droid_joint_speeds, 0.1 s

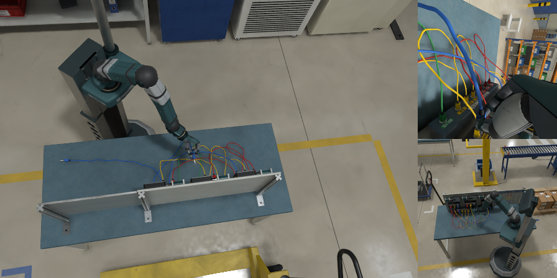R joints 2 48 116 -34 -72, 639 -44 1124, 49 -59 -65, 64 74 -19, 0, tips 15 37 124, 16 59 125, 7 45 63. Torso joints 936. Base. Camera 848 -584 2802, -10 37 -92, 85 51 11

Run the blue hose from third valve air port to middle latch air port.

[0.17, 0.38, -0.50, 0.09, -0.02, 1.00, 0.000, 0.000, 0.000, 0.000, 0.000, 0.000, 0.000, 0.000, 0.000, 0.000, 0.000, 0.000, 0.00]
